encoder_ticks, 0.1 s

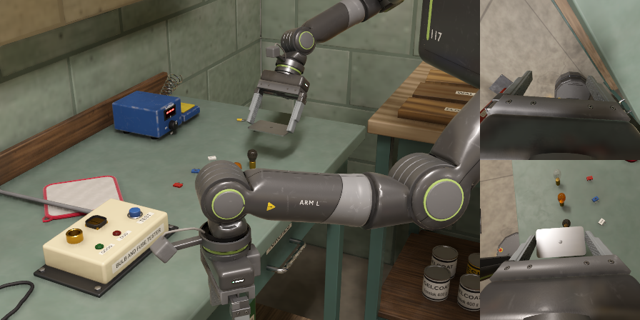R joints -30 66 118 77 -40 -31, 349 -395 1000, 48 39 -79, 64 -77 0, 99. L joints 44 9 58 11 -101 6, 640 234 972, 0 0 -100, 0 -100 0, 110. Torso joints 876. Camera 837 962 1576, -26 -87 -42, -95 30 -2
1709,2799,3395,2921,1596,1691,99,2553,2151,2706,2169,898,2114,110,876

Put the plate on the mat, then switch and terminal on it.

1816,2741,3370,2868,1496,1754,87,2553,2151,2705,2170,898,2114,110,876
